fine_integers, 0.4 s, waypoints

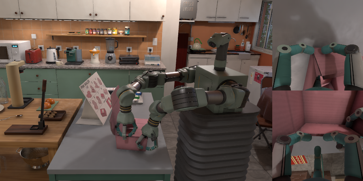R 574 98 86, 0 0 -100, -71 71 0, 30, tips 0 -24 137, 22 11 137, -18 10 132. L 478 120 19, 29 -2 -96, 86 44 25, 20, tips 0 18 129, 15 -9 129, -14 -12 128. Base. Camera 719 1150 693, -18 -93 -31, -98 18 2
57367,9768,8637,12005,-28994,41,3002,0,-2447,13721,2154,1086,13672,-1768,1025,13243,47773,11950,1896,15202,24423,1964,1976,0,1840,12944,1466,-887,12903,-1368,-1185,12769,0,0,0

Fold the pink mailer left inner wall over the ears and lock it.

57287,9747,8542,11548,-29189,-68,3136,0,-2073,13325,2487,1374,13752,-1855,1091,13312,47815,11978,1875,15207,24383,1994,1894,0,1835,12944,1473,-902,12897,-1316,-1045,12771,6,-2,-2
